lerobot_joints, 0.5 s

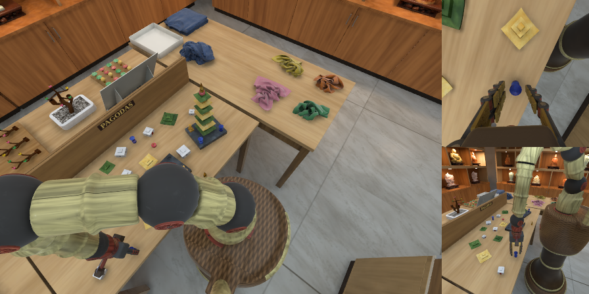R joints -36 34 32 107 0 7 114, 383 261 837, -1 -1 -100, -98 -21 1, 49. Torso joints 355. Base. Camera 7 137 1829, 21 -45 -87, -90 -43 1
{"j1.pos": -36.4, "j2.pos": 34.4, "j3.pos": 31.7, "j4.pos": 107.2, "j5.pos": 0.0, "j6.pos": 7.2, "j7.pos": 114.3, "grip.pos": 37, "t1.pos": 354.7, "forward.pos": 0.0, "left.pos": 0.0, "turn_left.pos": 0.0}

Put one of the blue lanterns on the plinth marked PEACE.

{"j1.pos": -36.4, "j2.pos": 35.0, "j3.pos": 32.0, "j4.pos": 106.7, "j5.pos": -0.1, "j6.pos": 6.7, "j7.pos": 114.5, "grip.pos": 14, "t1.pos": 354.7, "forward.pos": 0.1, "left.pos": 0.1, "turn_left.pos": 0.0}
